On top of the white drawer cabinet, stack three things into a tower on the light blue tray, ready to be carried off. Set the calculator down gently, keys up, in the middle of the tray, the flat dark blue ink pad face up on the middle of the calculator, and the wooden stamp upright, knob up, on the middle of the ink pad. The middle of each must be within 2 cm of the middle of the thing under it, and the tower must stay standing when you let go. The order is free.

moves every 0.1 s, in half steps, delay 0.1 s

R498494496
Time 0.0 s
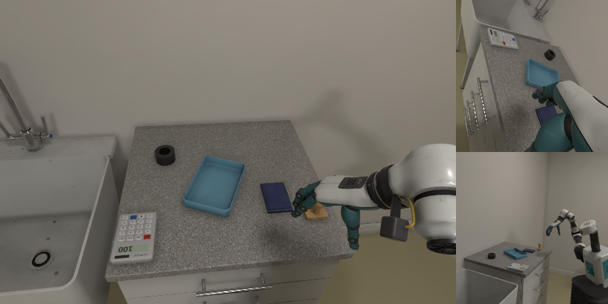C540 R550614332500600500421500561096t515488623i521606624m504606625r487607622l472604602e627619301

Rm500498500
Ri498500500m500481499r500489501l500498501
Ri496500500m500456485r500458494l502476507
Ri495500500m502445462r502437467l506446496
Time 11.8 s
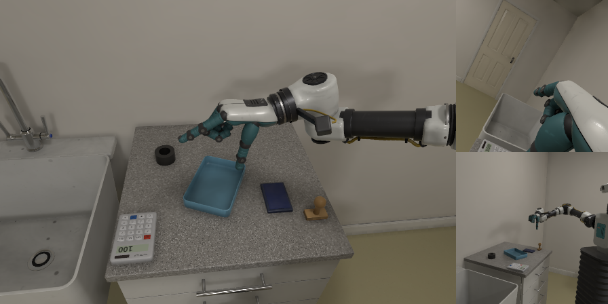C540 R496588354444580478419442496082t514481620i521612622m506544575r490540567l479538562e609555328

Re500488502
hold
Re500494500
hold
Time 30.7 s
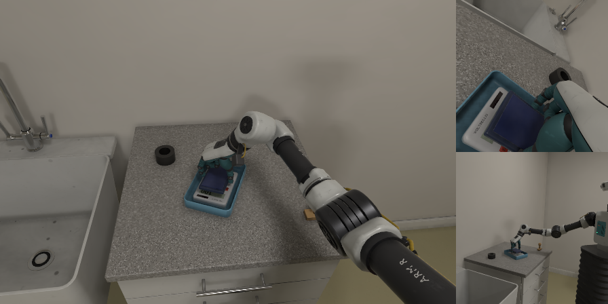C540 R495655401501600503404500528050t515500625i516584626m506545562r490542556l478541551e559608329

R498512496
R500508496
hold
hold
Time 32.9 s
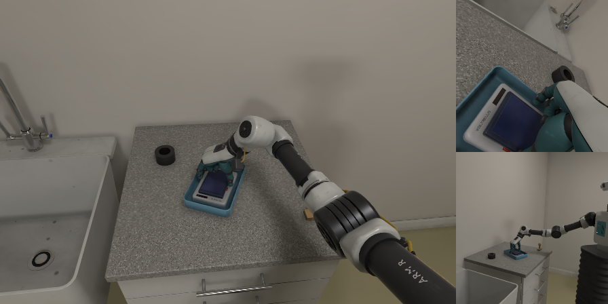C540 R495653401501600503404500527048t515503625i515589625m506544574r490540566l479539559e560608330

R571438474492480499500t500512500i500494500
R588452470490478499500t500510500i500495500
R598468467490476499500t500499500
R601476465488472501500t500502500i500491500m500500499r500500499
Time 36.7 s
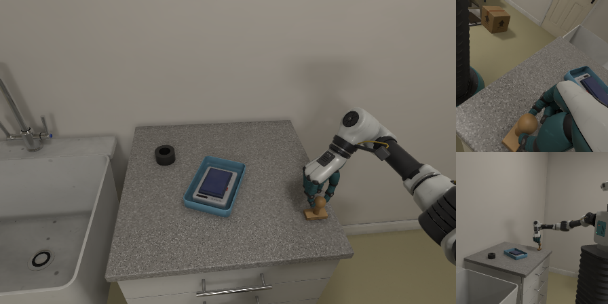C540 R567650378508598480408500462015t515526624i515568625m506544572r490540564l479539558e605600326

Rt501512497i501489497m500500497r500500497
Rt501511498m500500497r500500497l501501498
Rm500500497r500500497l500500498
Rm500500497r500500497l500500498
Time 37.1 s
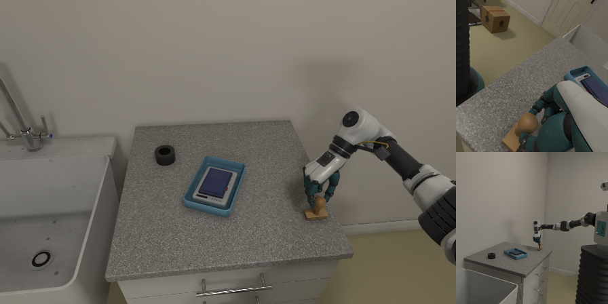C540 R567650378508598480408500462014t515527624i515568625m506544569r490540561l479540555e605600326

R498486496500502500500
R496466498500504500500m500500497r500501497l500501498
R479448504500512498500
R448440514500524498500m500500497l500501498
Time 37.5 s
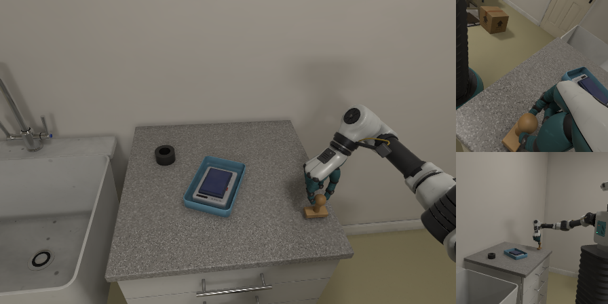C540 R565644378508598480406500466014t515527624i515568625m507544565r490541558l479540553e606598326

R423448523500532500500
R408462530498538500500m500501498r499501499l500501499
R408476530498540500500
R408484530498540500500
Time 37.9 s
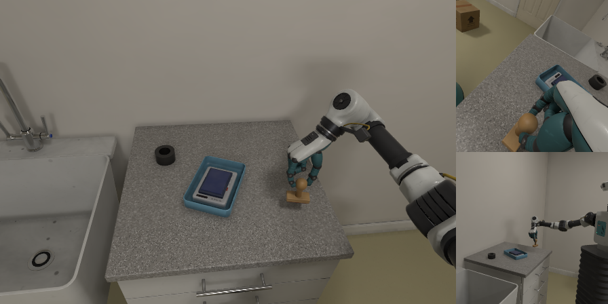C540 R548636384503597477400501490015t515527624i515568625m507545563r490541556l478541551e597600329

R412486528500540500500r500502499
R414488528500540500500
R416492527500540500500
R414494528500542500500
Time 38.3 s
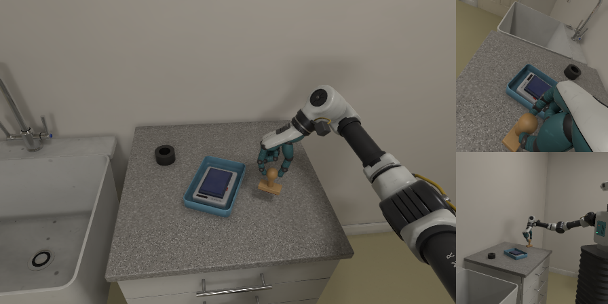C540 R530635391497597476402501519015t515527624i515568625m507545563r490543556l478542551e586602331

R410496528500542500500
R410496530500540500500
R408496530500538500500
R408496530500538500500
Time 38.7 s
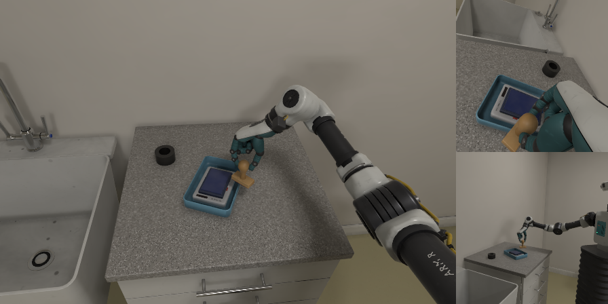C540 R513635397491597476410502543015t515527624i515568625m507545563r490543556l478542551e577604332

R417500525500532500500
R433504520500524500500
R458506511502514500500
R482502502
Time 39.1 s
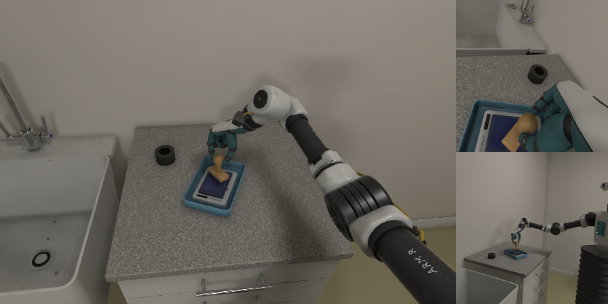C540 R496636403486597478421502561015t515527624i515568625m507545563r490543556l478542551e562601333

R498498498502502500500
hold
hold
R502508496
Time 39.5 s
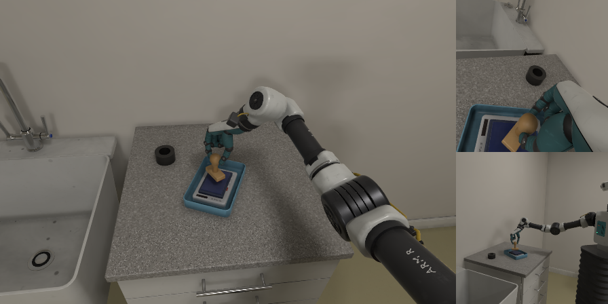C540 R496636403486597479421502561015t515527624i515568625m507545563r490543556l478542551e562601333

R503520494
R503524494
R503518494
R502510496
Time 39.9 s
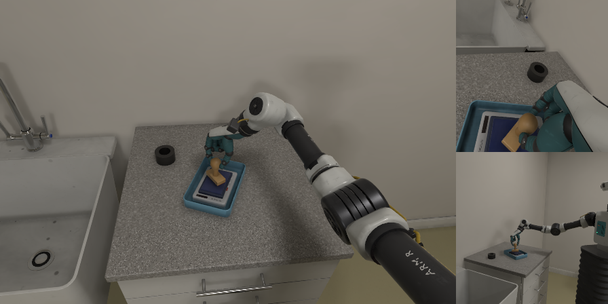C540 R496641403486597479421502561015t515527624i515568625m507545563r490543556l478542551e562603332

R500504496
R500500496
hold
hold
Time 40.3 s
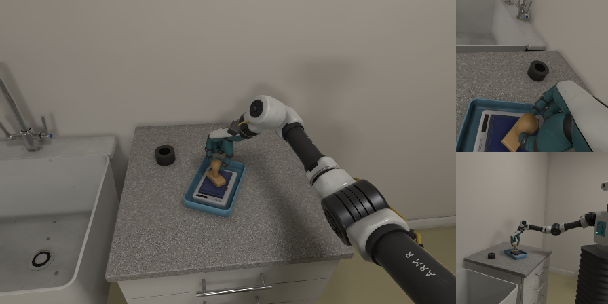C540 R496641403485597479421502561015t515527624i515568625m507545563r490543556l478542551e562603332

Rt500506499i501494499
Rt500501500i500500501
Rt500498500i500502500
Rt500496500i500504500
Rt500488500i500511500m500499503r500499502l500499501
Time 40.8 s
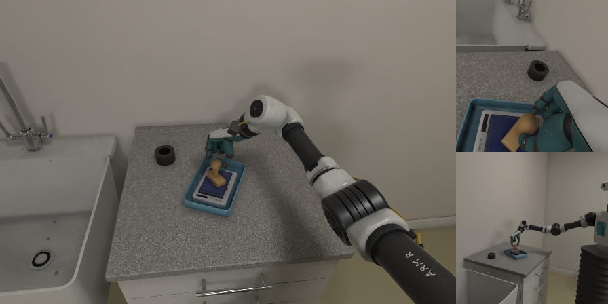C540 R496642403486597479421502561019t515524624i515571625m507545563r490543556l478542551e562603332

Rt500488500m500499507r500496503l500499503
Rt500493500i500506500m500499508r500499505l500499503
Ri500501500m500500506r500499503l501499506
Rm500500505r500501505
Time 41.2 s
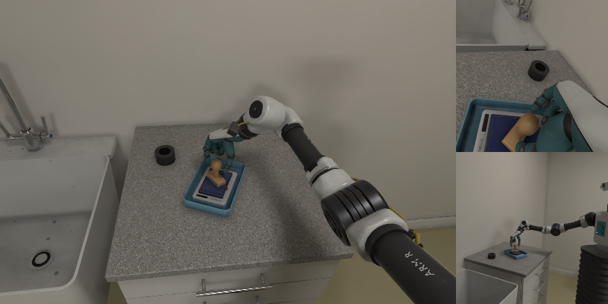C540 R496642403486597479421502561033t515514624i515580625m507543571r490541560l478540555e562604332

Rl500500503
Rr500501503l500500502
Rr500500502
hold
Rl501499501
Rr500499501
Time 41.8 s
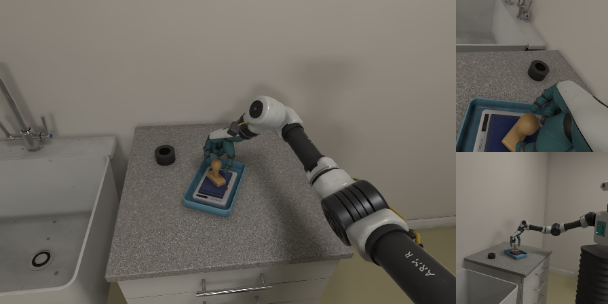C540 R496642403486597479421502561032t515514624i515580626m507543574r490541565l479539560e562604332

R500494496
R500480496
R500462496
R502440496
R507426495
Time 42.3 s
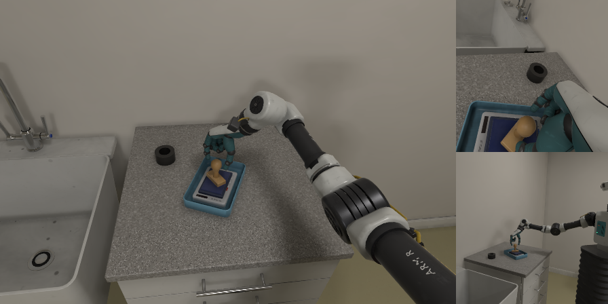C540 R497636403486597479421502561032t515514625i515580626m507543574r490540566l479539560e562602333

R521416492
R538418488
R554440484
R564466483
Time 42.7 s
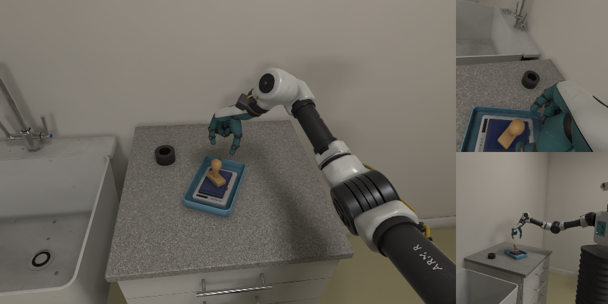C540 R503621401486597479421501562032t515514625i515580626m507543574r490540566l479539560e568599334

R560490485
R544500487
R523502491
hold
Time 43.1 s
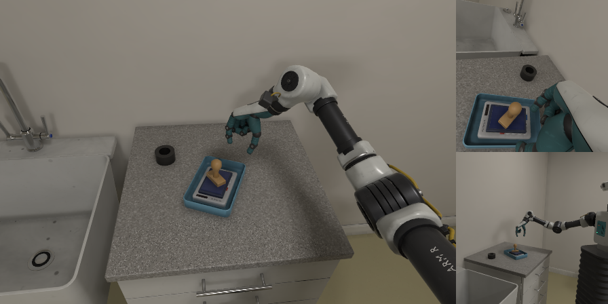C540 R513620399486597479421502562032t515514625i515580626m507543574r490540566l479539560e578600333

hold
hold
hold
hold
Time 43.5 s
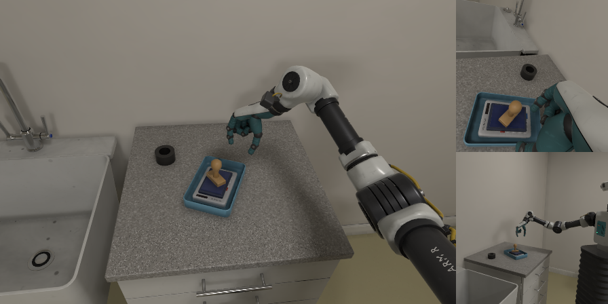C540 R513620399486597479421502561032t515514625i515580626m507543574r490540566l479539560e578600333

hold
hold
hold
hold
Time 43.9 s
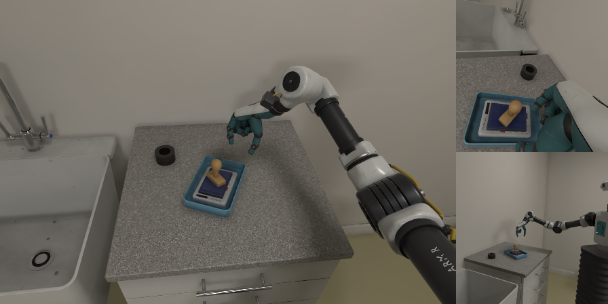C540 R513620399486597479421502561032t515514625i515580626m507543574r490540566l479539560e578600333

hold
hold
hold
hold
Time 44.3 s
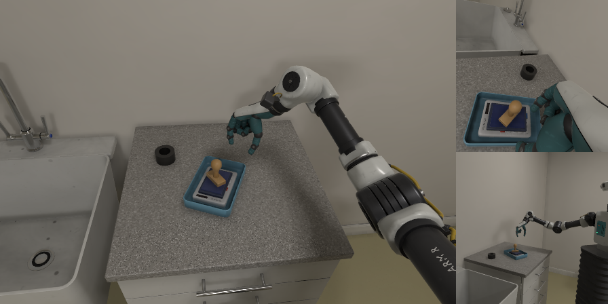C540 R513620399486597479421502561032t515514625i515580626m507543574r490540566l479539560e578600333

done
